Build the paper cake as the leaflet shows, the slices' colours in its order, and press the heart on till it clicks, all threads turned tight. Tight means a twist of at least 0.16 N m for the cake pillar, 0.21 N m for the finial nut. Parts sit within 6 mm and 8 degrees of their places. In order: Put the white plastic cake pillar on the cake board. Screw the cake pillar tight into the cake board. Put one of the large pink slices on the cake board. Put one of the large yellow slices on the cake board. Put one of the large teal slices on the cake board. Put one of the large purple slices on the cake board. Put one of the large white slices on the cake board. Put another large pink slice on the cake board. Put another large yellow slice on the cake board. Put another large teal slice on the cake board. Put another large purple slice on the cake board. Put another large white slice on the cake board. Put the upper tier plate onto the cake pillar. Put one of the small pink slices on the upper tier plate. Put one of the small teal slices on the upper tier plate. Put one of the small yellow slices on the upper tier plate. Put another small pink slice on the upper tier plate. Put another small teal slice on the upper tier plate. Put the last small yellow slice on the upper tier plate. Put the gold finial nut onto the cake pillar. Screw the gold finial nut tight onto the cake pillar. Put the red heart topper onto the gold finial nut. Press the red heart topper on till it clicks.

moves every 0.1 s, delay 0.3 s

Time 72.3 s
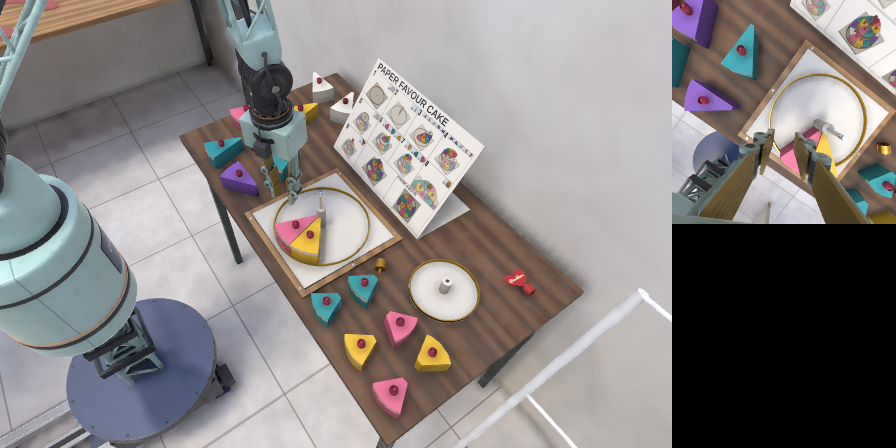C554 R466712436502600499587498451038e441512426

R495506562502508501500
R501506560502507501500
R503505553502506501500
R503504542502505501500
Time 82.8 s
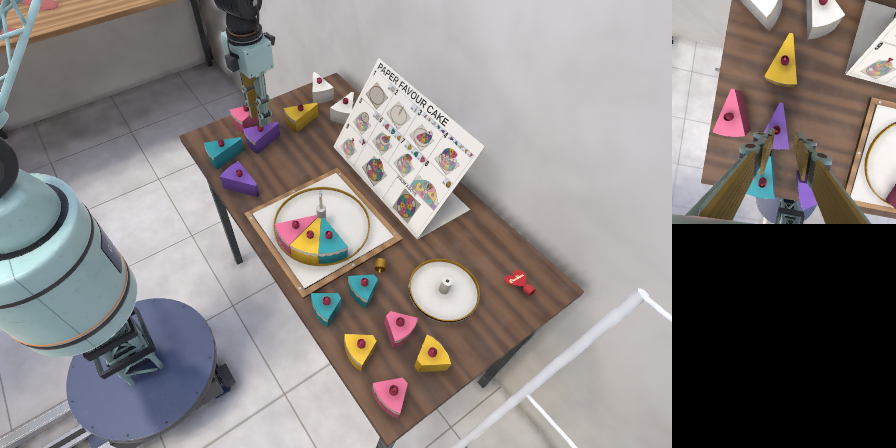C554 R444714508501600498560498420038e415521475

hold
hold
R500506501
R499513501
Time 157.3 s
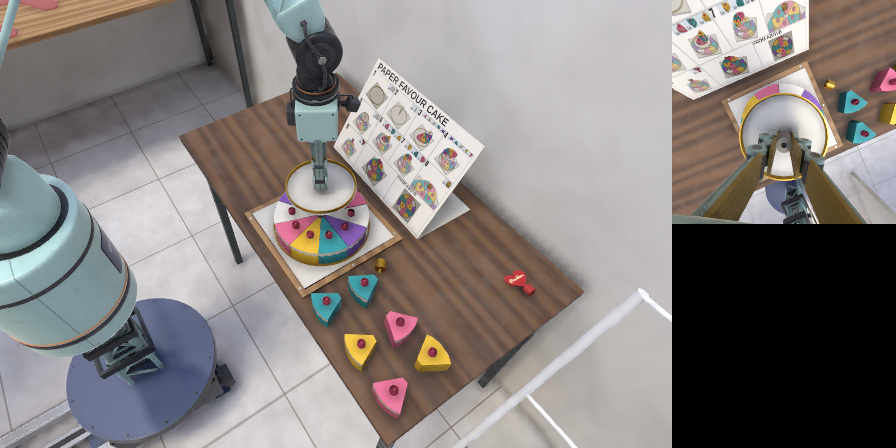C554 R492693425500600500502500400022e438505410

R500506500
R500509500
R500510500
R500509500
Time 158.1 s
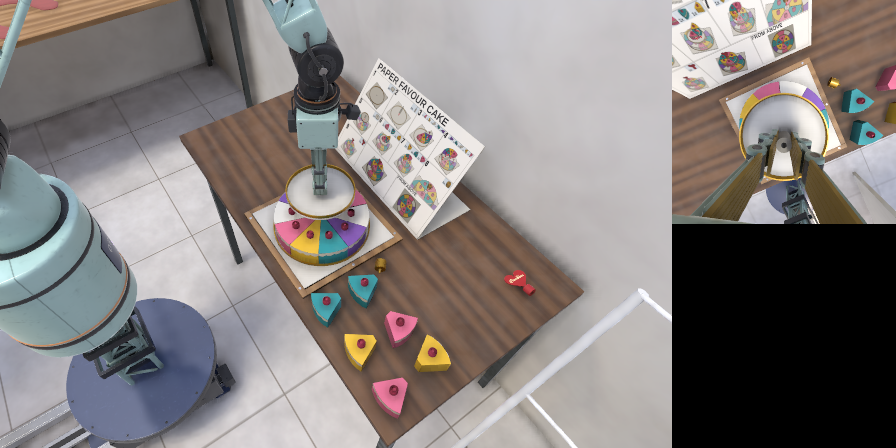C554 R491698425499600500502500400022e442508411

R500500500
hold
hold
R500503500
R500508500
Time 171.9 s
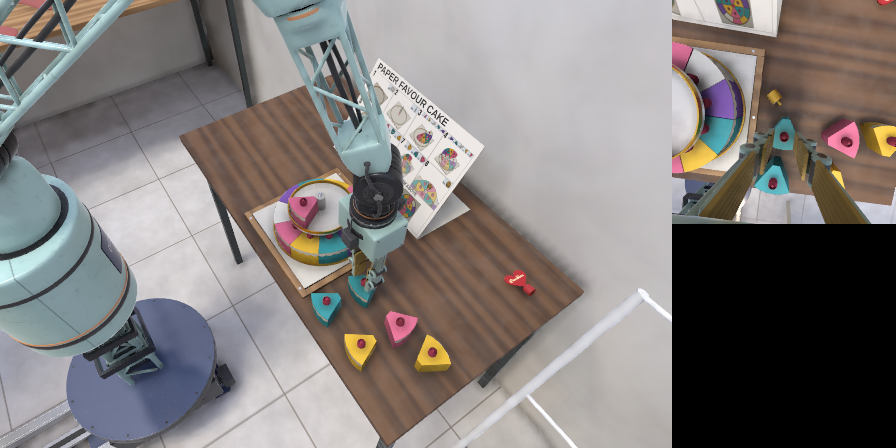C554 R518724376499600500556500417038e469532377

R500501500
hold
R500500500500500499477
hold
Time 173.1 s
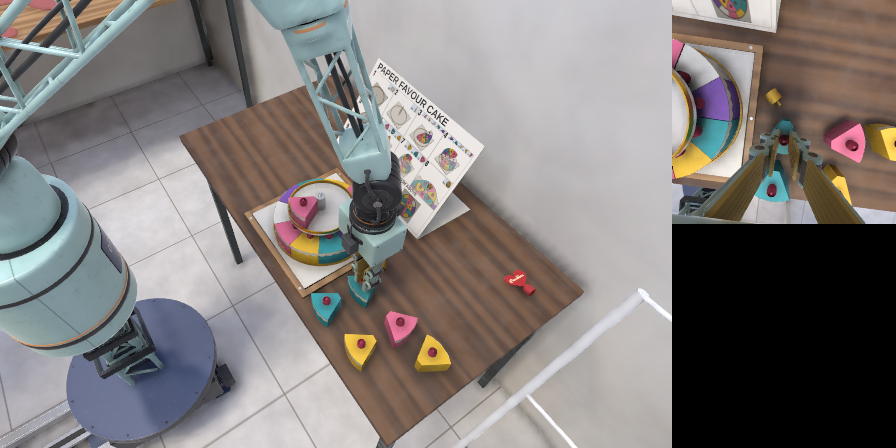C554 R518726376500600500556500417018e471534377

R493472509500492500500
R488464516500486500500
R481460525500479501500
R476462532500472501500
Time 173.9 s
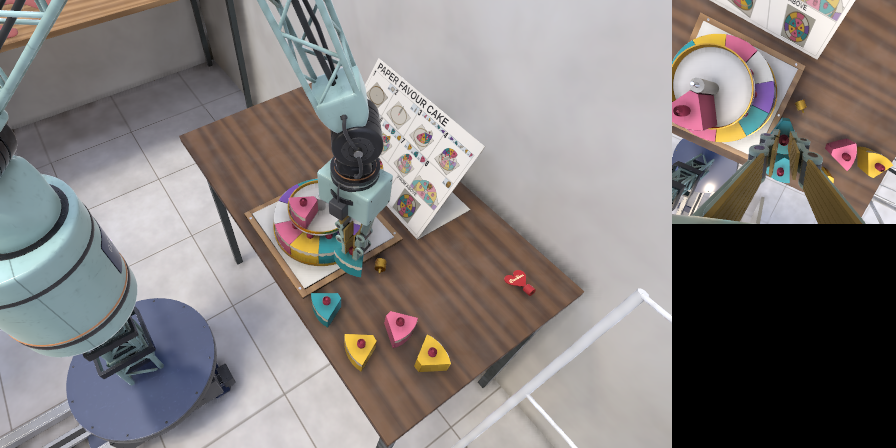C554 R508704390502600499586498448018e453514387

R477475530501473503500
R482480524501479503500
R489487516501486502500
R493492510501491502500
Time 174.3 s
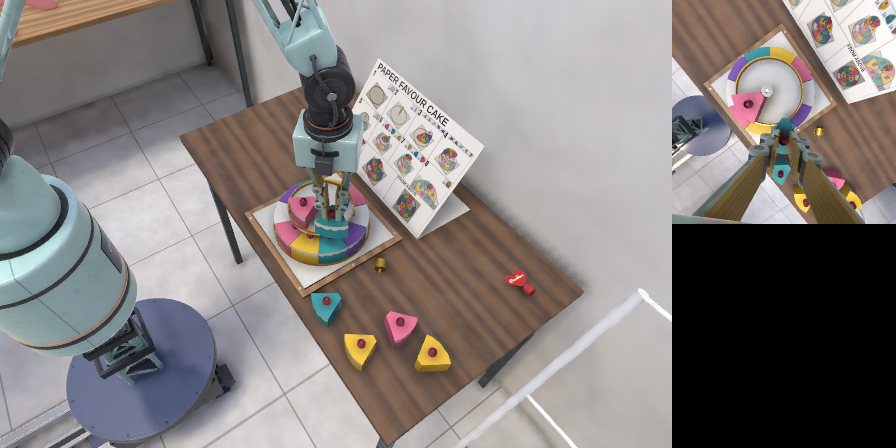C554 R497691405502600498600498491018e439503397

hold
R500499501
hold
hold
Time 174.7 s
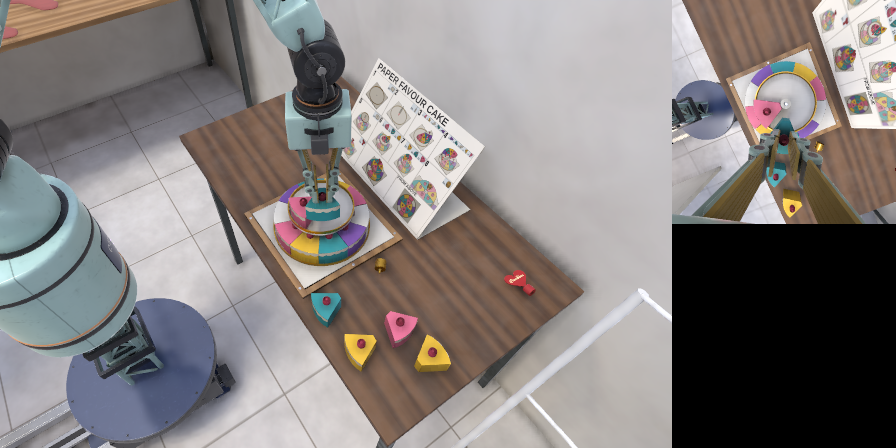C554 R493687410500600499600500506018e435500399

R499504501
R499508503
R499515505500500499500
R499520506
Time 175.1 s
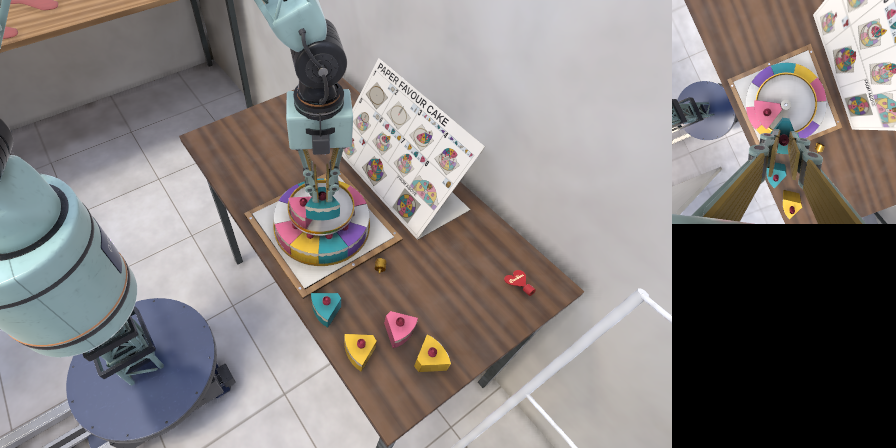C554 R493688410500600500600500506018e436501399

R499522506
R499520506
R498517505
R499515504
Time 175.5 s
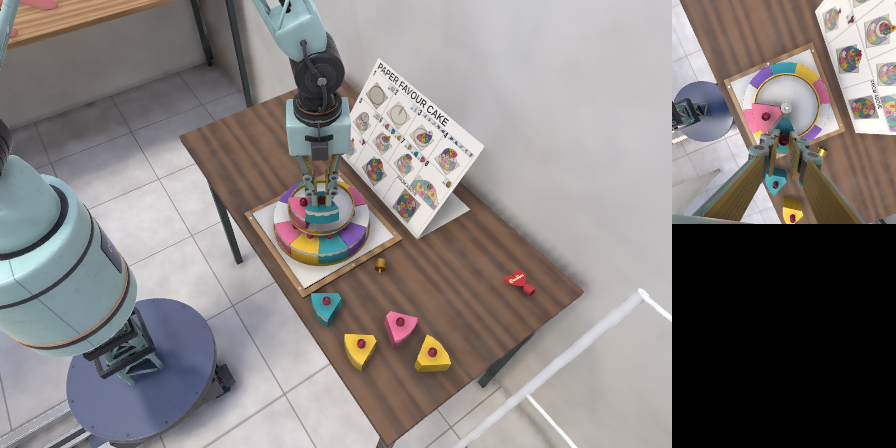C554 R493695412500600499600500506018e441505402

R499511502
R499509500
R499507499
R500504499500500500511
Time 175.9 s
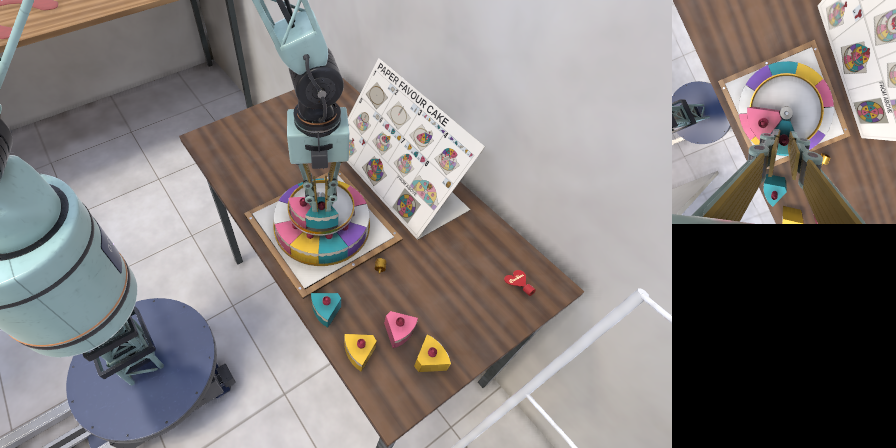C554 R492702414500600499600500506018e445509404

hold
hold
hold
hold
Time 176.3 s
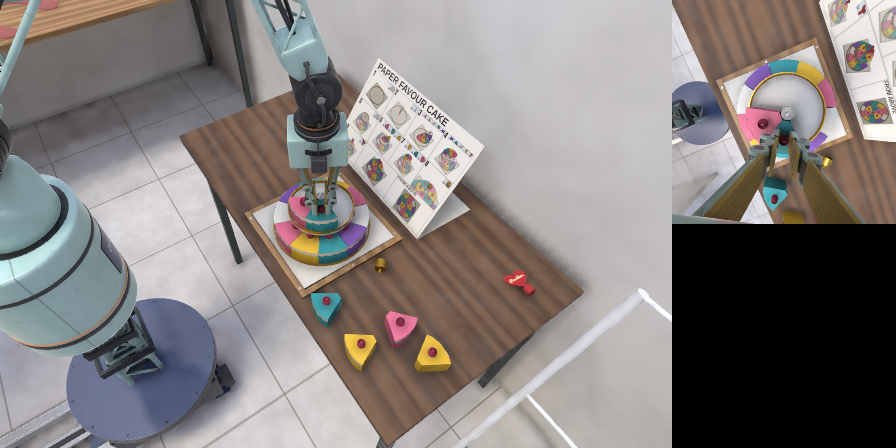C554 R492704413500600500600500506018e447510404

hold
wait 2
R500493500
R501486498
R506479492500503500500
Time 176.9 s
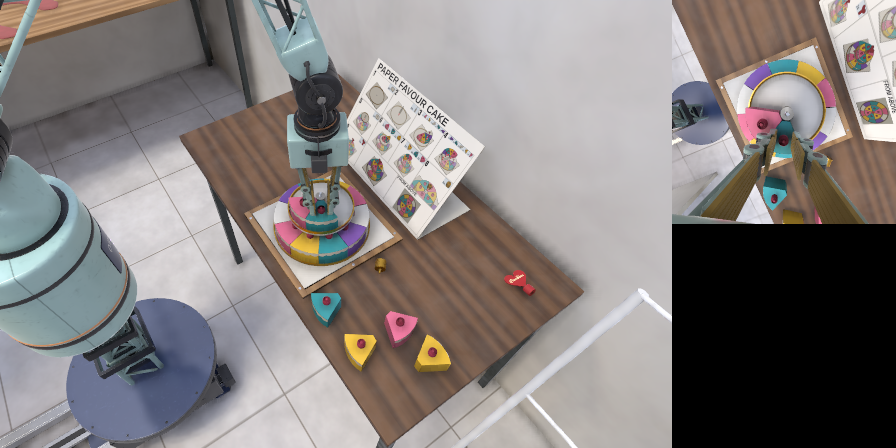C554 R492704413500600500600500506029e447510404

R512479483500506500509
R521487472500510501500
R528498463500514501500
R534509457500516501500
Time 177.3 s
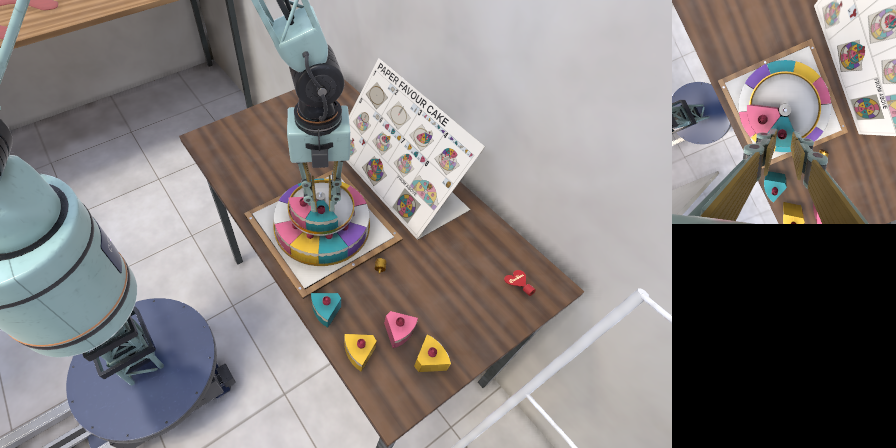C554 R495696410501600500600499502029e442506400

R536514454500518500500
R537516452499518499500
R537517451499518499500
R536516451499518498500
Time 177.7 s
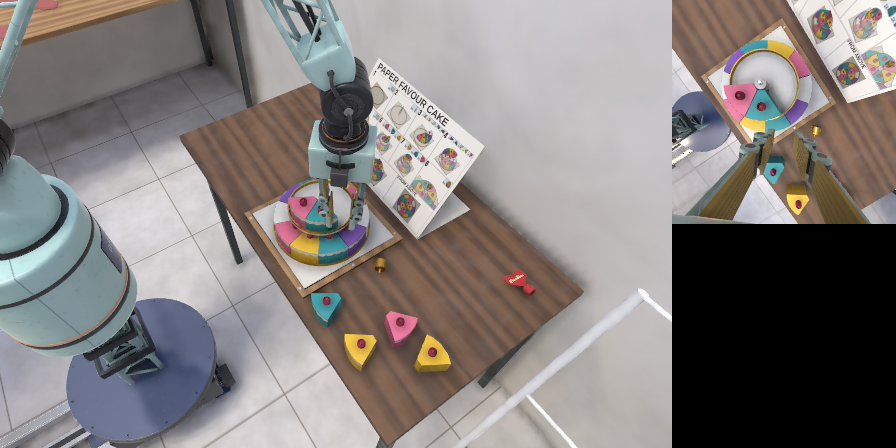C554 R508698393499600501598501479038e450511388

R536516451498519498500
R537517452498519498500
R537517452498518498500
R537517451498518498500
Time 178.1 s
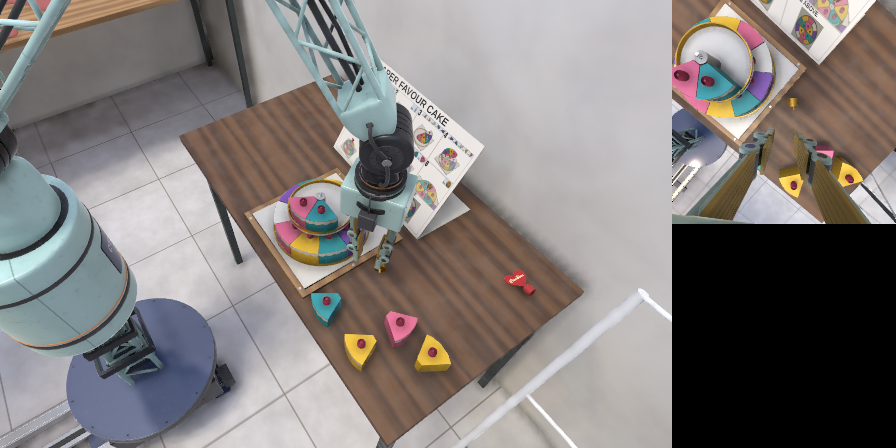C554 R523704372499600501589502454038e460521375

R536516451499518498500
R535516453499518498500
R534516455498517498500
R529514463498514498500
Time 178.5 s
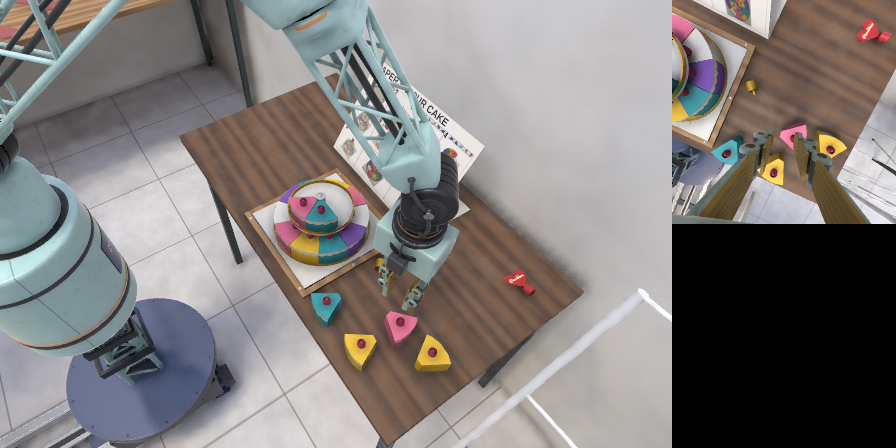C554 R538711352498600501574502432038e468532362

R523511470498511498500
R516507480498507498500
R509505488498504498500
R504502494
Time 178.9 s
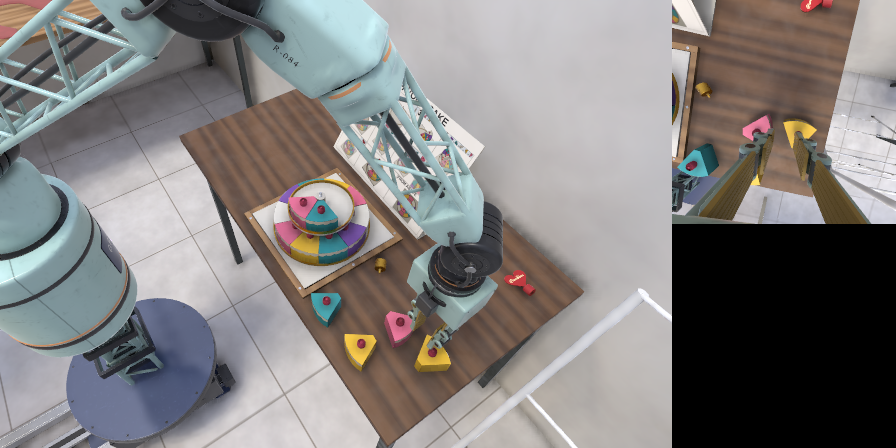C554 R550716336498600502558502418038e475544352

R501501498499501498500
hold
hold
R501505501
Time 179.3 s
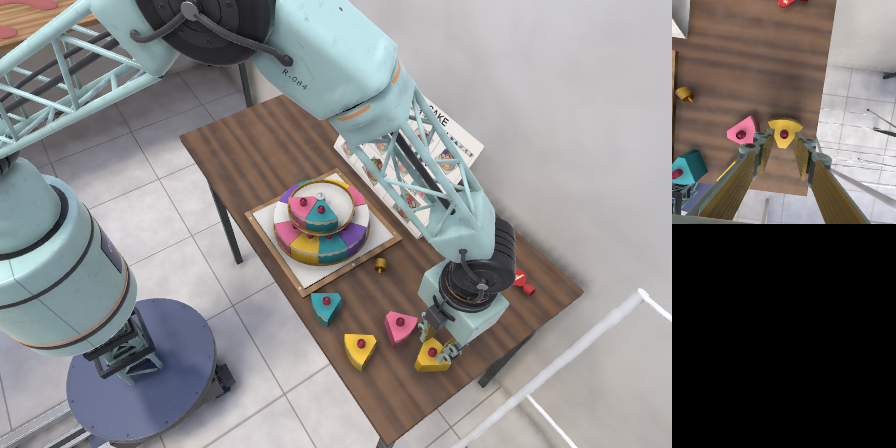C554 R553717333500600501554501416038e475545350

R501511501
R500518500
R499520500
R499516500
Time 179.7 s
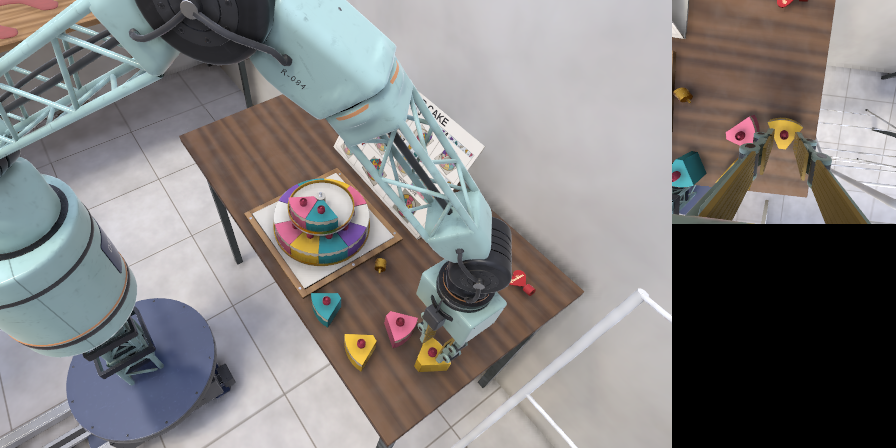C554 R553720333500600500554500416038e476547350

R500509500
hold
hold
hold
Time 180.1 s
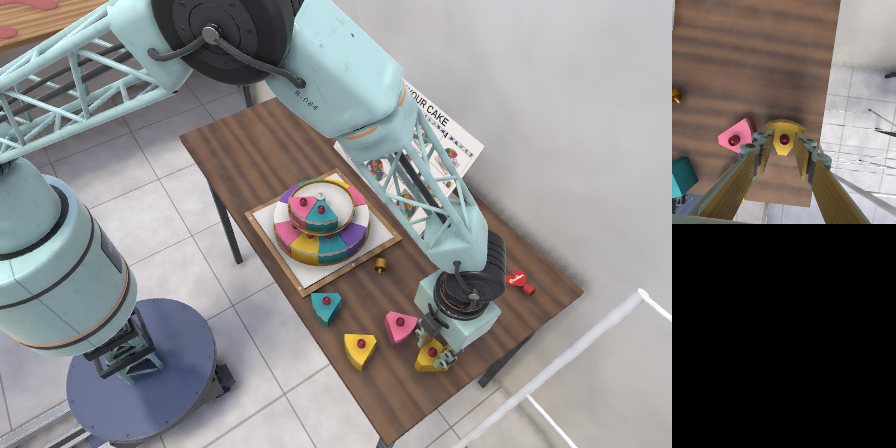C554 R553726333500600500554500416038e479551350

R500500500500500500477
hold
hold
hold
R500500500500500500494
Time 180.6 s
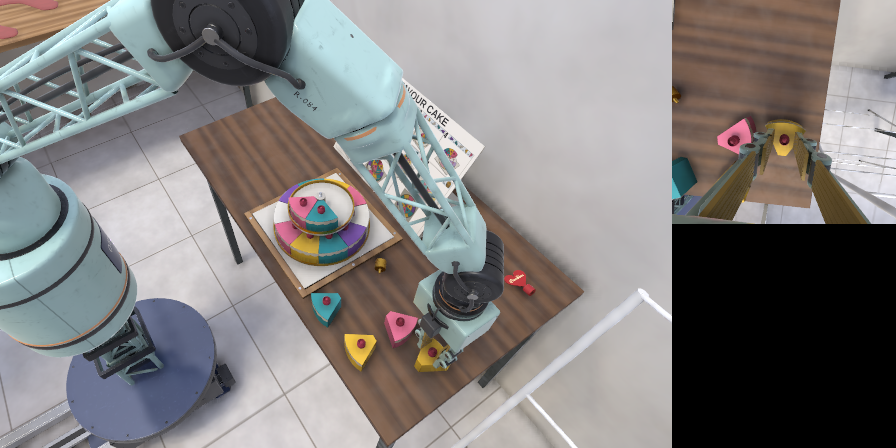C554 R553726333500600500554500416033e479551350

hold
hold
hold
R500492500
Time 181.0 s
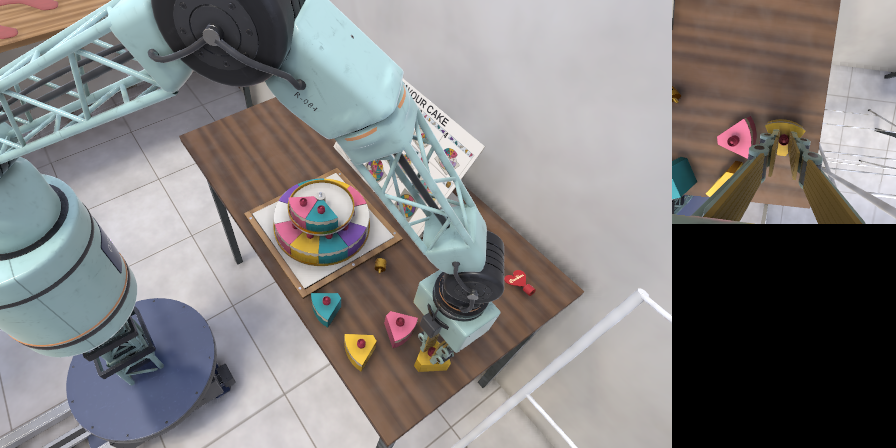C554 R553726333500600500554500416018e479551350

R499483502500501500500
R496470507500503500500
R492463515500505501500
R485463526500509501500
R481467536500512501500
R476472544500515502500
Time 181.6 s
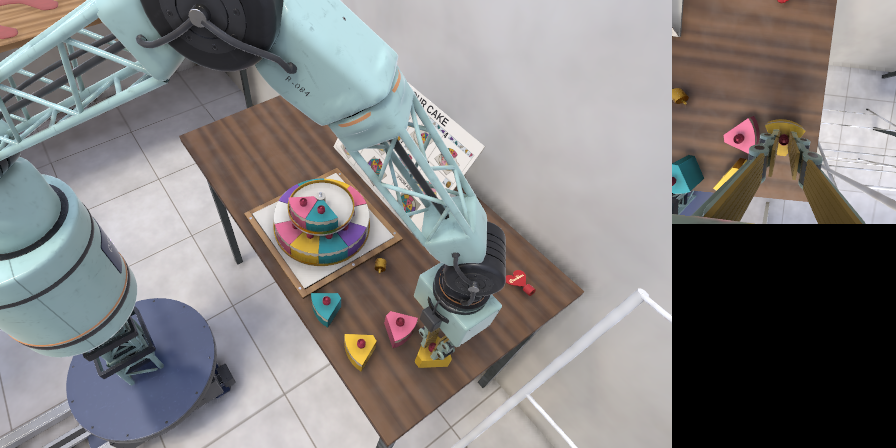C554 R552718335501600500552499414018e474542353

R474474549501516502500
R473478551501517502500
R472479551501517502500
R472481551501517502500
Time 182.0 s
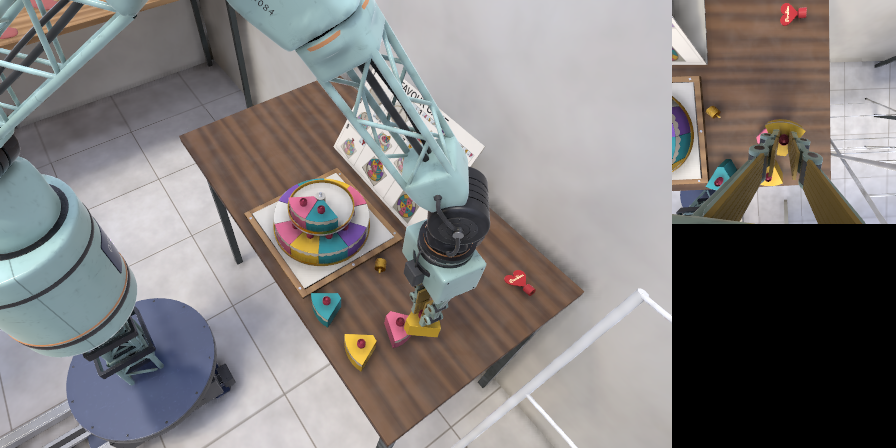C554 R543704351502600499534498406018e465528364

R471483552502517502500
R471485553502518502500
R472487553502518502500
R471490553502518502500
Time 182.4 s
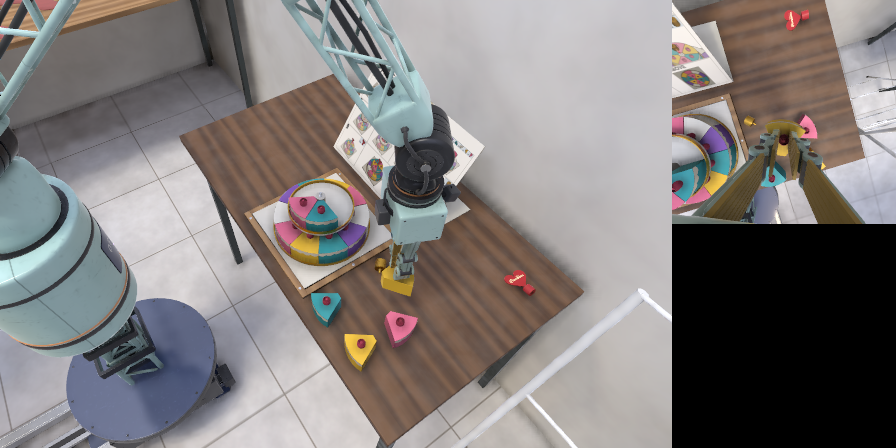C554 R531695372502600498510498401018e456517378

R471492553502518502500
R472493552501517501500
R473494550501516501500
R477496543502514502500
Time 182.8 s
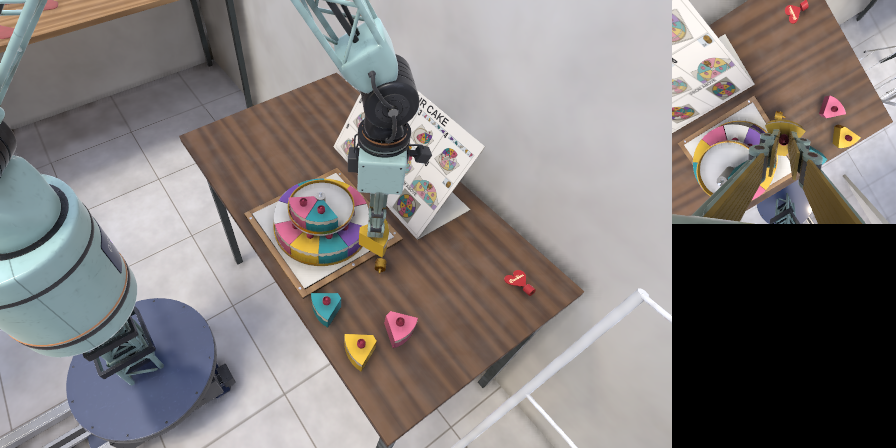C554 R519690395502600499483499401018e448509392

R482497533502511502500
R488497522502508502500
R492499514502505501500
R496500506
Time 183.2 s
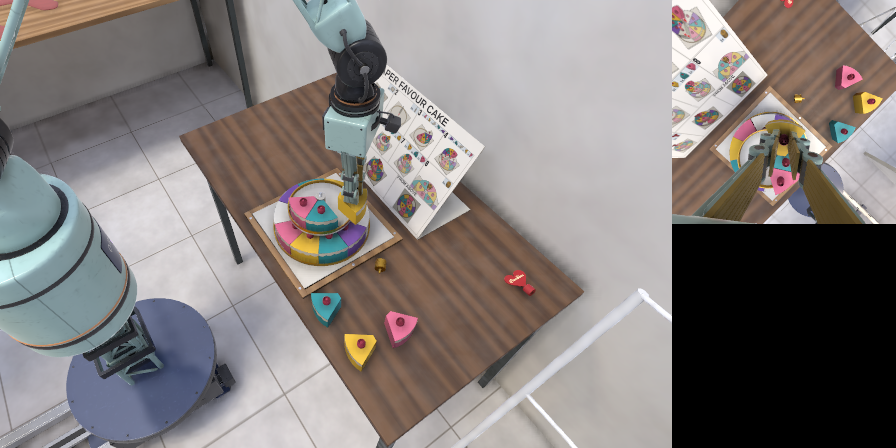C554 R509688414502600498462499408018e442506403

hold
hold
hold
R500504501
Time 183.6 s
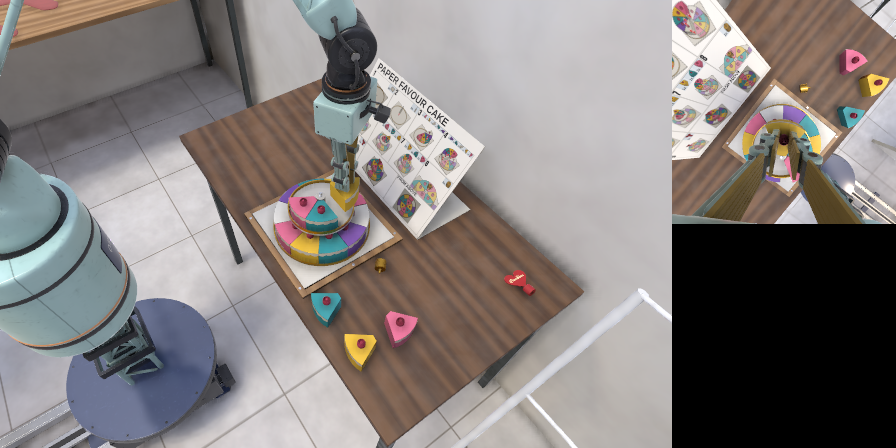C554 R506687419501600500456500410018e440505404

R499509501
R497515501
R495519501500501500500
R494521502
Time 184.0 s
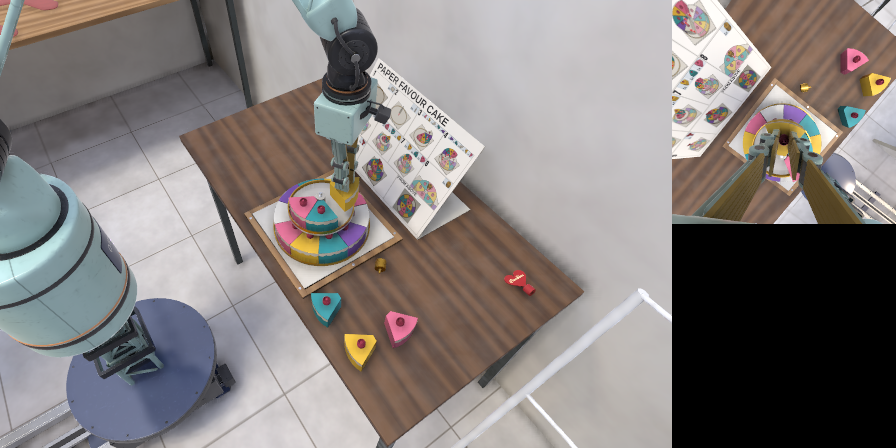C554 R506688419500600500456500410018e442506404

R493521502
R495518501
R497514501
R499511501
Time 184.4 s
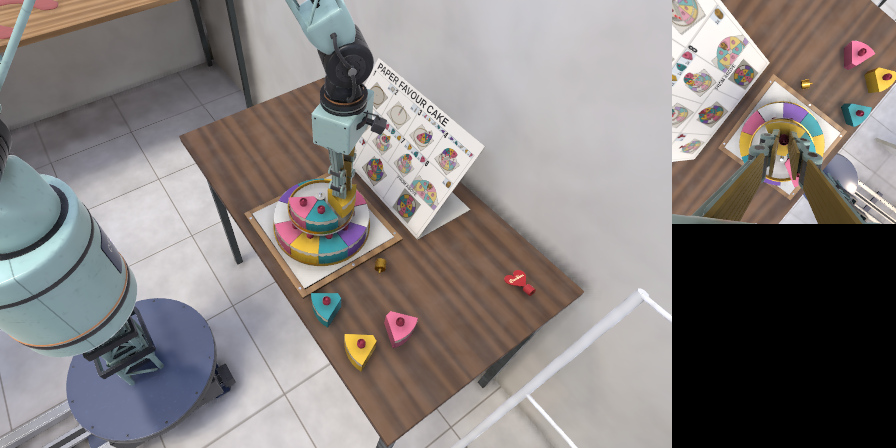C554 R504696420500600500455500411018e447510406

R500509500
R500506500
R500504500500500500511
hold
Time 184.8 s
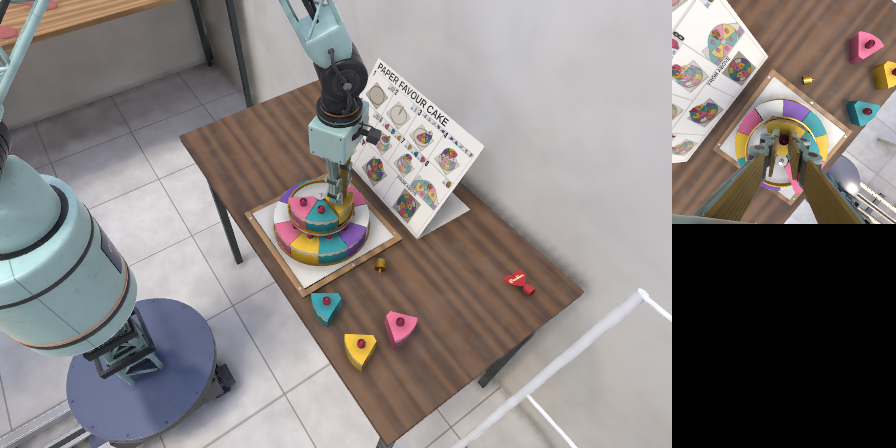C554 R503702420500600500455500410018e450513407

hold
hold
hold
hold
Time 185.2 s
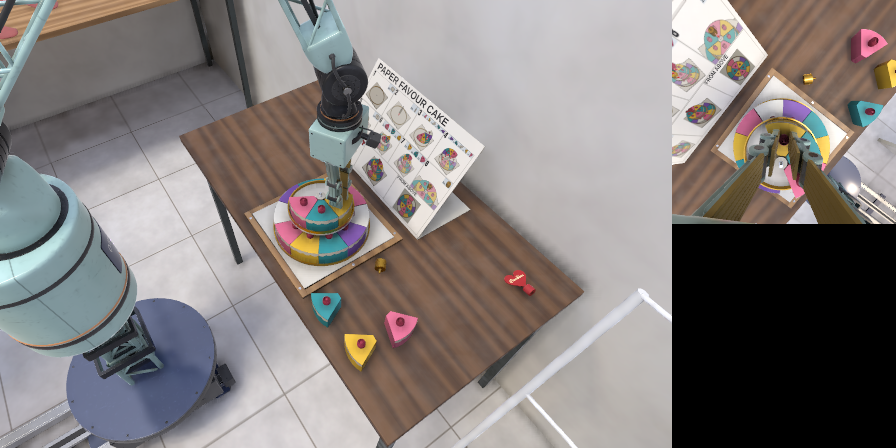C554 R503704420500600500455500410029e450514407

R500492499
R501484497
R505478490500501500500
R510481480500503500509
R517491467500505500500
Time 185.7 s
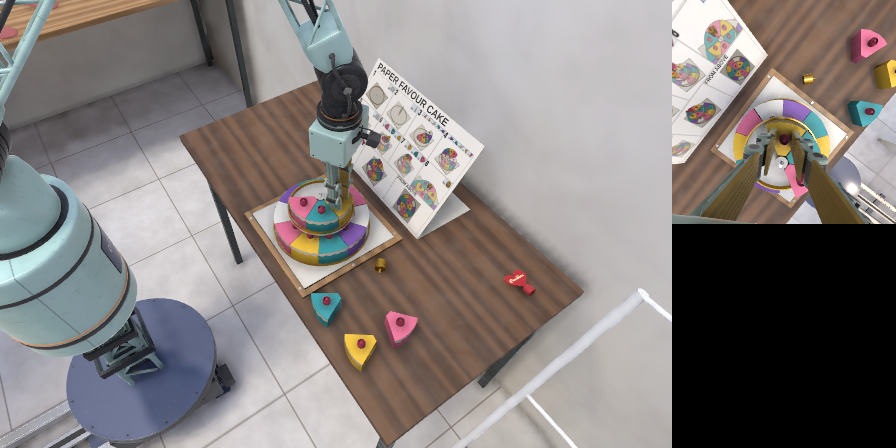C554 R503702420500600500455500410029e448512407

R521504457500506500500
R525515450500507501500
R527519447500508500500
R527520445499508499500
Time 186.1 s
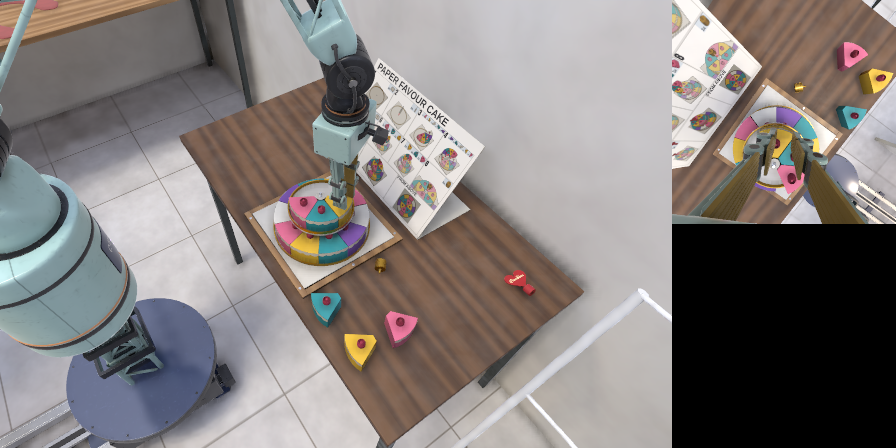C554 R508696410501600500451500413032e449511397

R527521445499508499500
R527521445498508499500
R526521445498507499500
R526520447498507498500
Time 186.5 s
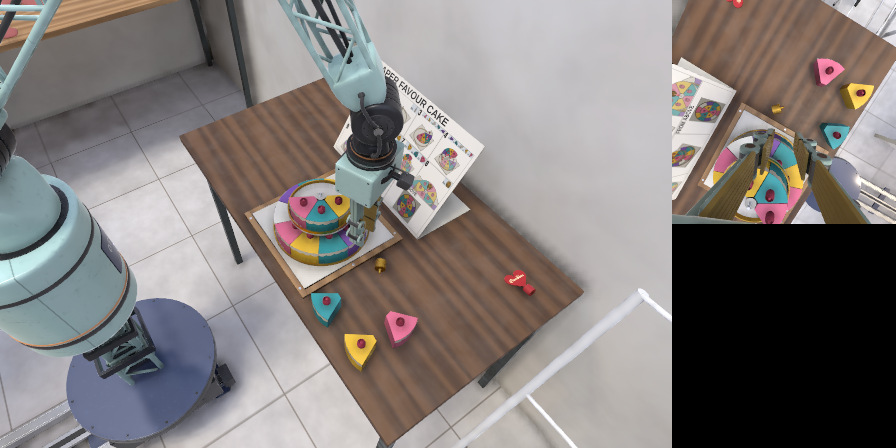C554 R519703387499600501442501419038e459520382

R525519449498507498500
R521517457498507498500
R517513466498505498500
R512509477498503498500
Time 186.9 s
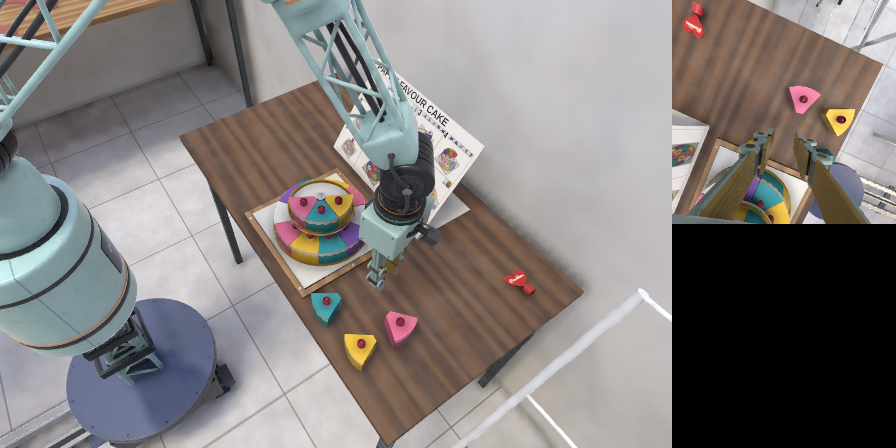C554 R530712364499600502433500426038e467530367

R508505486498502499500
R503503494
hold
hold
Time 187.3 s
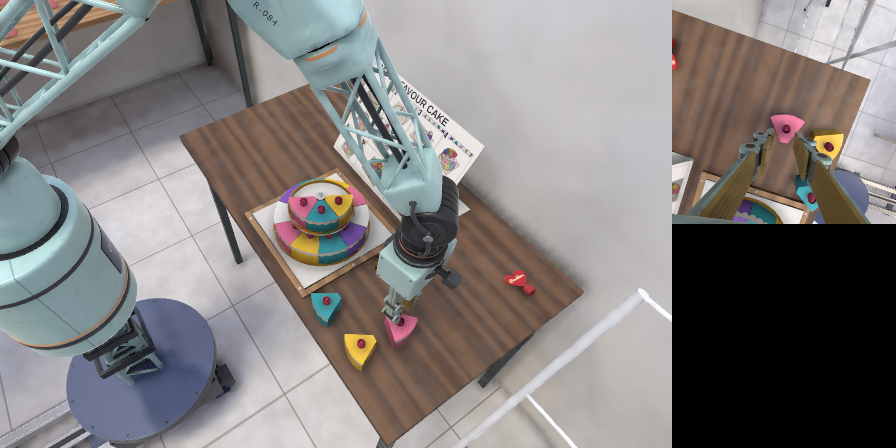C554 R537717351499600501429500430038e471536360

hold
R500506500
R500512500
R500519500
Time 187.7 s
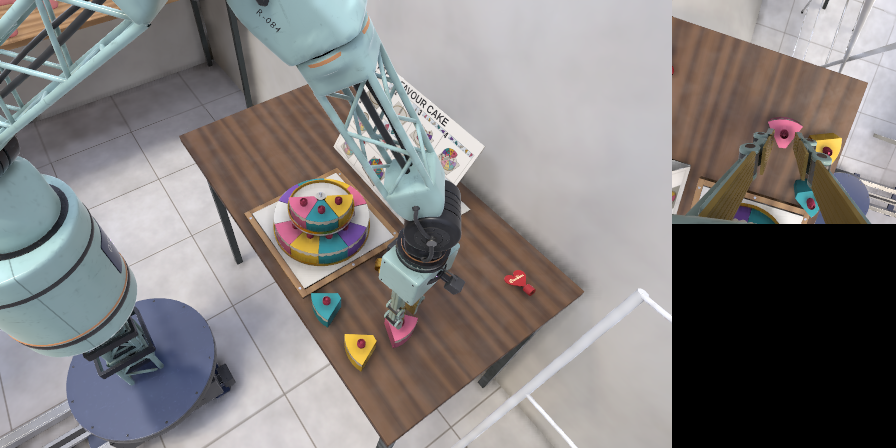C554 R537717350499600500428500430038e471536361

R500520500500499499500
R500515500
R500508500
R500502500
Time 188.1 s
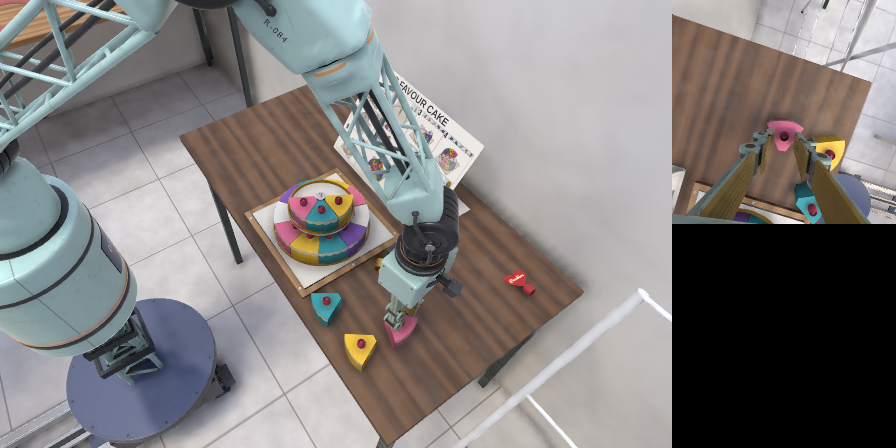C554 R537723350499600500428500430038e474540360

hold
hold
R500500500500500500477
hold
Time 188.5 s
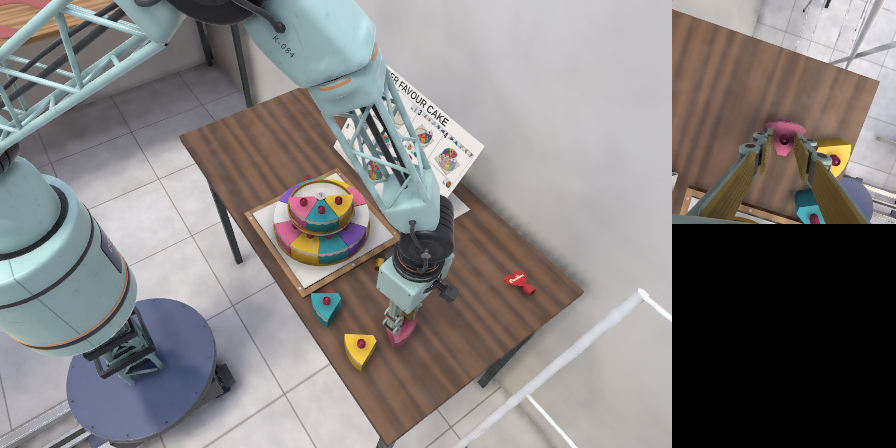C554 R537726350500600500429500430038e475542360

hold
hold
R500500500500500500494
hold
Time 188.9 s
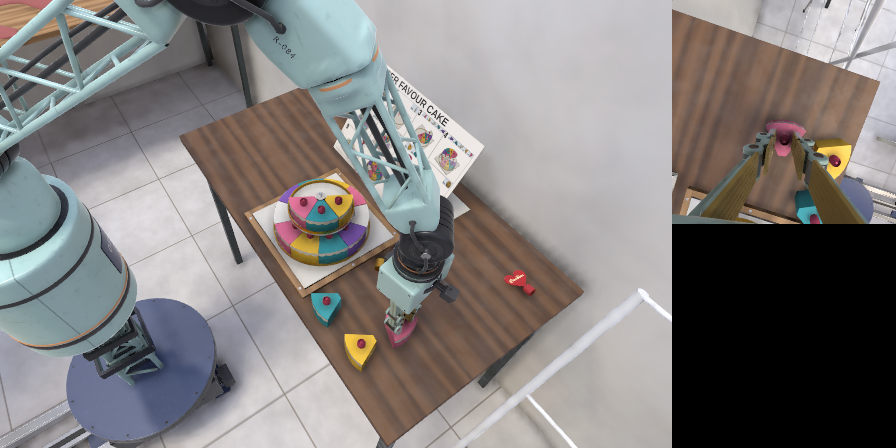C554 R537726350500600500429500430019e475542360

hold
hold
R499492500
R499482501
R498467505500498500500
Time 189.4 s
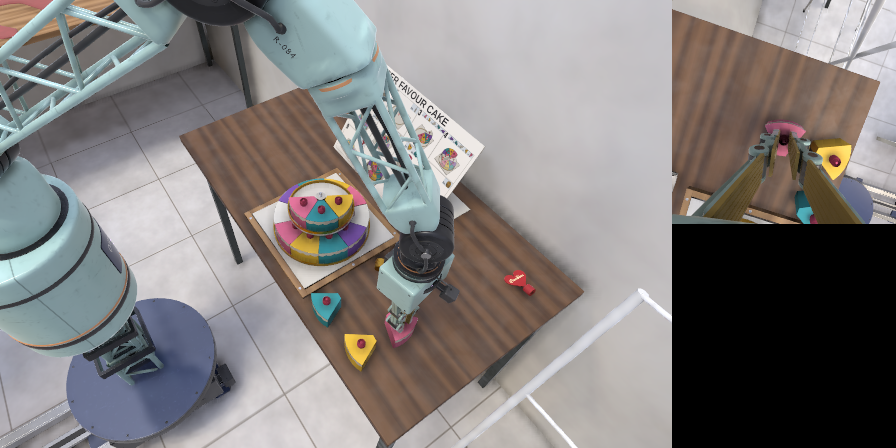C554 R537726350500600500429500430018e475542360

R496458511500495501500
R492456521500490501500
R488461532500485501500
R483468544500480501500
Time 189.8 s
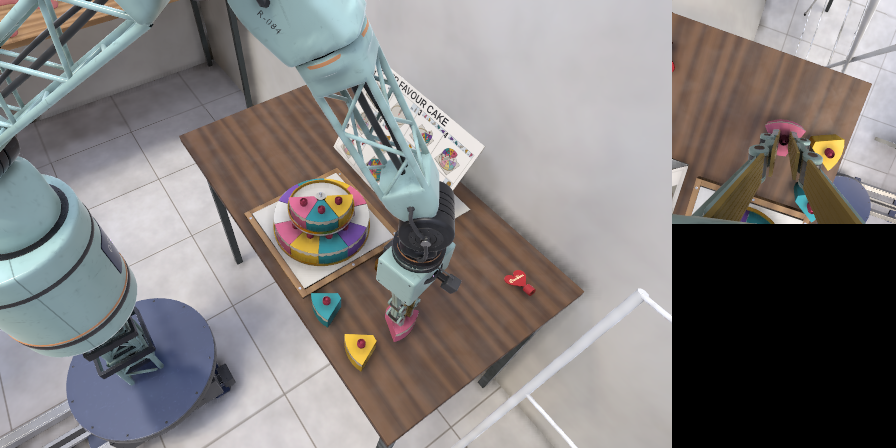C554 R536714353501600500431501427018e469533362

R481472550500477502500
R480475553500476502500
R480476554501475502500
R479478555501474502500
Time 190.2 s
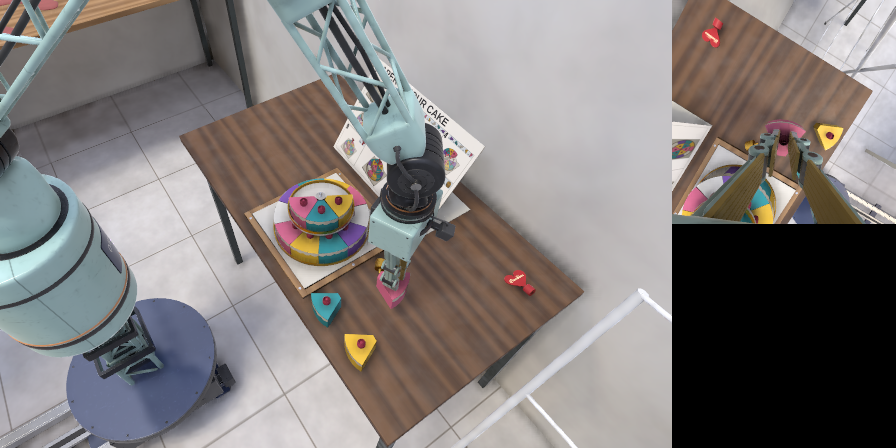C554 R530699369502600499453500412018e459520374

R478481556501474502500
R478484557502474502500
R478486557502474502500
R478488557502473502500
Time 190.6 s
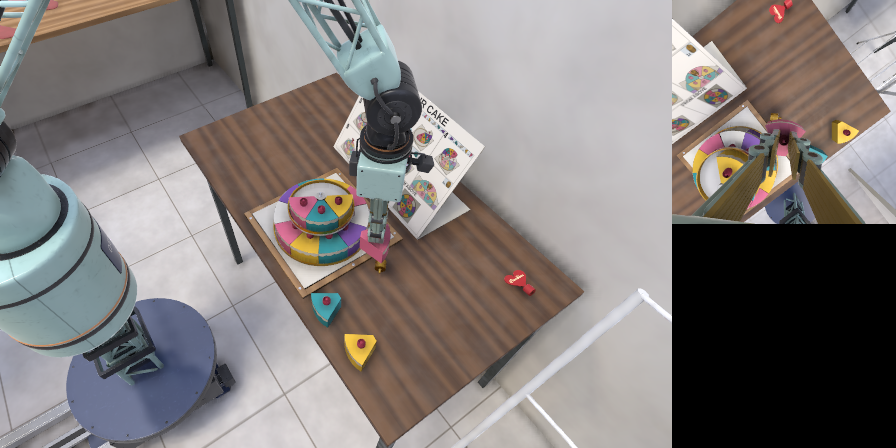C554 R521690392501600498489498401018e449511389

R478492557501473501500
R480495554501475501500
R482499548502478501500
R485504538502482502500
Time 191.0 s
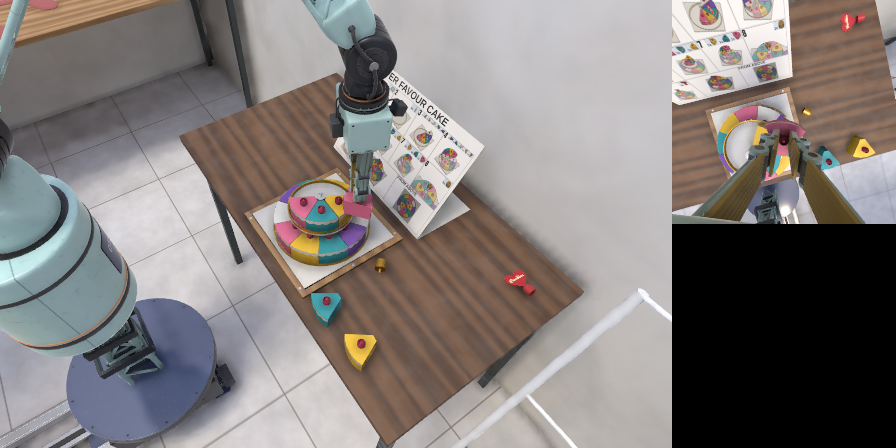C554 R512685416501600499528498404018e442506402

R489506529502487502500
R494507518502492501500
R497507508502496501500
R499505502
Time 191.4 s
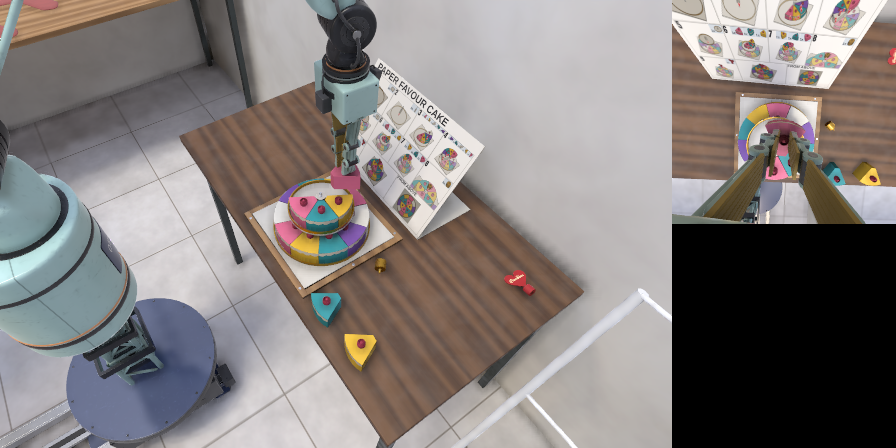C554 R505685433501600499552499415018e439505412

hold
R500500500500500500500
R500499500
hold
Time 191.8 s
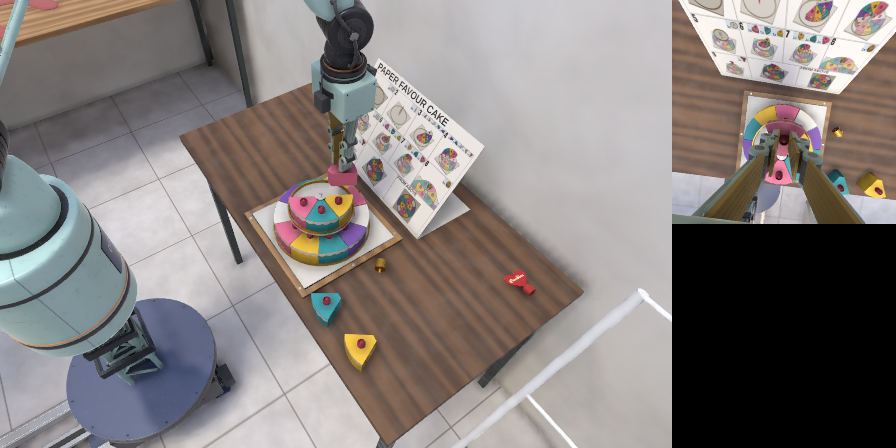C554 R505687435500600501555501417018e440506413

R500500500
R499504500
R499508499
R498515498
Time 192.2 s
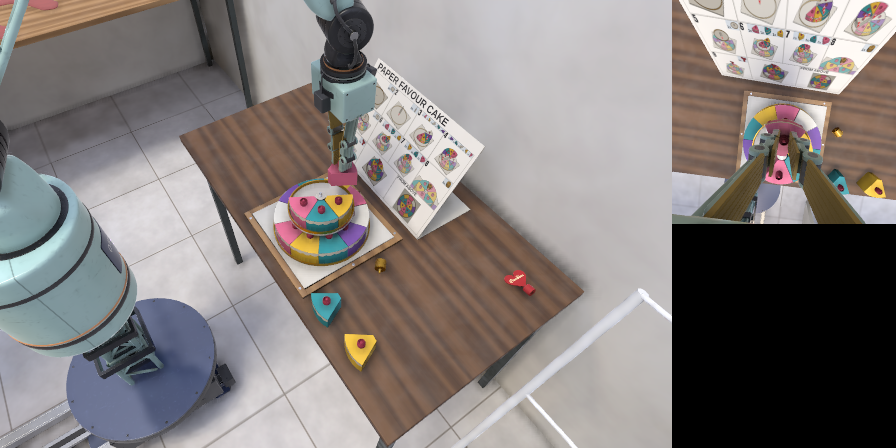C554 R505687435500600500555500417018e440506413

R497520496
R495522495
R494520495
R495517496
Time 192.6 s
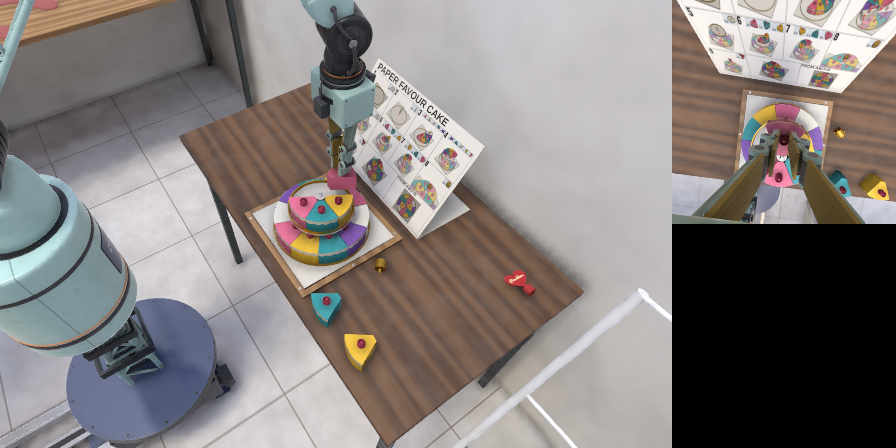C554 R504693434500600500555500417018e443509414

R498514498
R499512499
R500509500
R500506500
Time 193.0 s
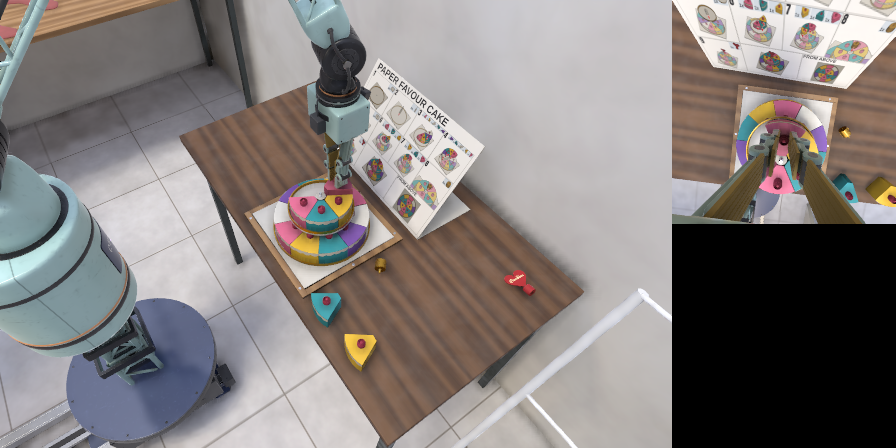C554 R502701432500600500555500417018e447513415

R500504500500500500511
hold
hold
hold
